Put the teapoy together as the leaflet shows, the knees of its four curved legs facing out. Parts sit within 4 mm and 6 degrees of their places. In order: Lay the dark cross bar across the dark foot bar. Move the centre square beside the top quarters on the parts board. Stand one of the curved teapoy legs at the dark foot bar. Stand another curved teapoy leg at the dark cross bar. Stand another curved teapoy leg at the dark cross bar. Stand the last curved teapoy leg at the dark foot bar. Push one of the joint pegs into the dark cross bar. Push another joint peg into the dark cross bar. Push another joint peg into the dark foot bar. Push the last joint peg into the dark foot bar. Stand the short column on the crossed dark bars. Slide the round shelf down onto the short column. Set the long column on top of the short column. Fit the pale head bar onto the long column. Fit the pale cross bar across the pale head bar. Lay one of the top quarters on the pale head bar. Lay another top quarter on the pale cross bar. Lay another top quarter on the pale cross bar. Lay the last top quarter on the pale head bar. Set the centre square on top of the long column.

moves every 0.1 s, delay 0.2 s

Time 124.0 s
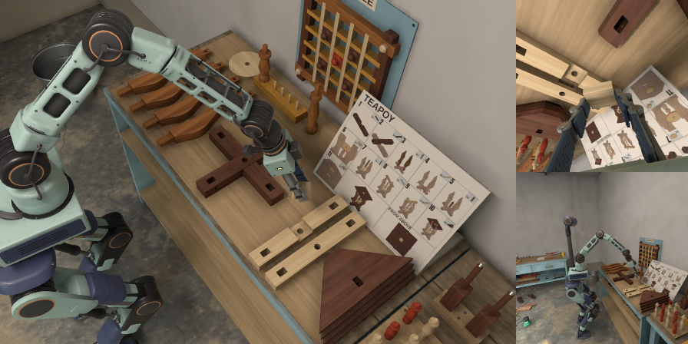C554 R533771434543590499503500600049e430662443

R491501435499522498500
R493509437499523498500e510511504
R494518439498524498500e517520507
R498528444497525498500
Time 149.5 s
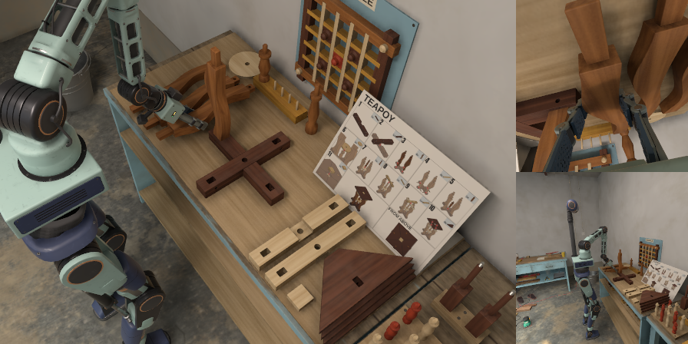C554 R455791512547579538437500578055e421651495

R504449528484476501500
R506444530481474502500
R509445527480475502500
R514446524479477501500
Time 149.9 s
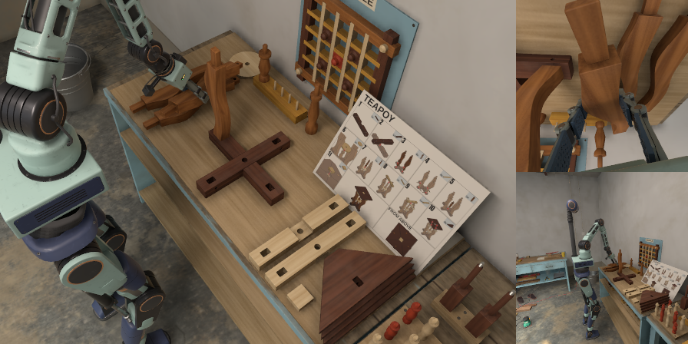C554 R457770521533589532417512555055e414628482

R519448519479480501500
R522451515478483501500
R528452511477484500500
R533459505475484499500
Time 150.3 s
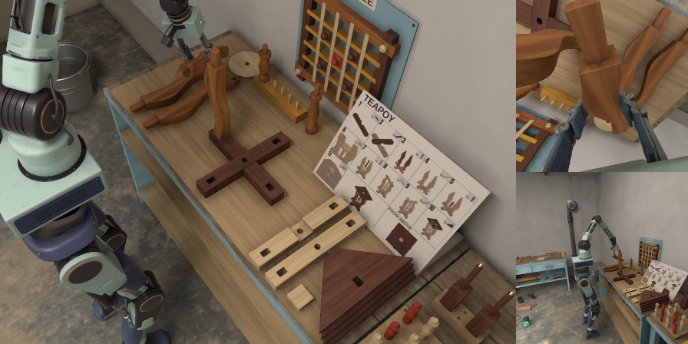C554 R463747530522597509404520518055e409619474

R540465498474484499500
R547476488473483498500
R553486479472483497500
R552498471474484496500
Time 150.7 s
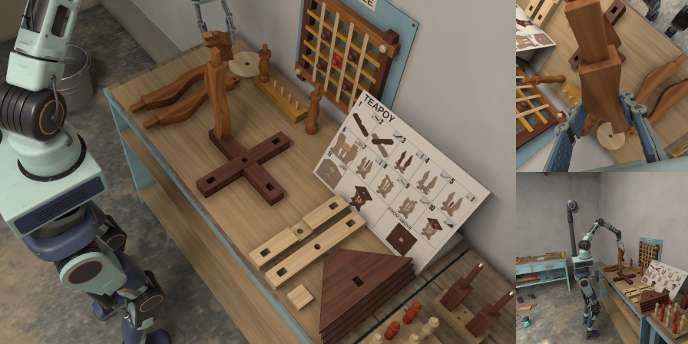C554 R476731532523595480403521490055e415628481

R551505464476484496500
R548510460479484497500
R547513458481486497500
R540513461484488498500
